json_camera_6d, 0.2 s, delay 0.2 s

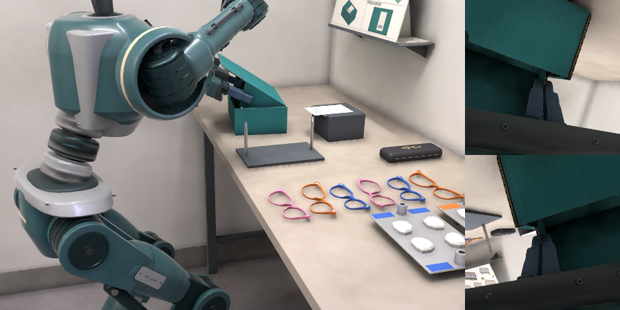R 42 -162 1461, 90 36 23, -5 -45 89, 2. L 16 -232 1646, 90 34 25, -17 -25 95, 2. Base. Camera 484, -1 -93 -36
{"right": {"position": [0.042, -0.162, 1.461], "rotation": [-0.428, 0.818, 0.383, -0.052, -0.446, 0.894], "gripper": 0.002}, "left": {"position": [0.016, -0.232, 1.646], "rotation": [-0.390, 0.906, 0.166, -0.173, -0.249, 0.953], "gripper": 0.002}, "base": [0.000, 0.000, 0.000]}

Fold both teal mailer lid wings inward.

{"right": {"position": [0.049, -0.176, 1.452], "rotation": [-0.566, 0.767, 0.302, -0.068, -0.409, 0.910], "gripper": 0.000}, "left": {"position": [0.021, -0.250, 1.644], "rotation": [-0.547, 0.823, 0.156, -0.171, -0.291, 0.941], "gripper": 0.000}, "base": [0.000, 0.000, 0.000]}
